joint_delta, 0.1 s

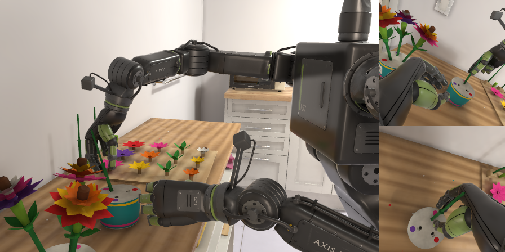R joints 95 16 -97 74 -100 77 -80, 578 -22 129, -20 37 -91, 76 -53 -38, 25, tips 15 28 124, 23 68 126, 6 68 125, -9 41 61, -21 38 57. L joints -4 44 -11 127 44 -28 68, 448 141 130, 30 -87 -40, -95 -25 -16, 11, tips 15 -34 124, 21 -60 125, 4 -60 125, -12 -60 122, -28 -62 109. Torso joints 466. Base. Camera 442 786 419, -7 -97 -23, -100 7 1

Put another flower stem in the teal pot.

R501501500502500500500498t500499500i500498500m500498500r500500501l500500502 L500500500500500500500499t500500500i500500500m500500500r500500500l500500500 B500500500
